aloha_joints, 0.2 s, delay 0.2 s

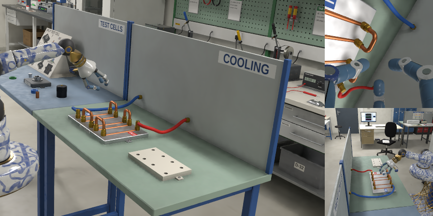R joints -90 80 -104 88 90 60 -9, 579 406 181, 69 14 -71, 70 8 71, 34, tips 0 -25 146, 21 13 146, -22 13 147. Torso joints 512. Base. Camera -18 -1447 679, 43 86 -29, 90 -42 8
[-1.579, 1.405, -1.809, 1.530, 1.570, 1.042, -0.158, 0.24, 0.000, -0.025, 0.146, 0.021, 0.013, 0.146, -0.022, 0.013, 0.147, 0.512, 0.000, 0.000, 0.000]

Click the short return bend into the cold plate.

[-1.611, 1.350, -1.853, 1.533, 1.499, 1.086, -0.142, 0.24, 0.000, -0.025, 0.146, 0.022, 0.013, 0.146, -0.022, 0.014, 0.147, 0.512, 0.000, 0.000, 0.000]
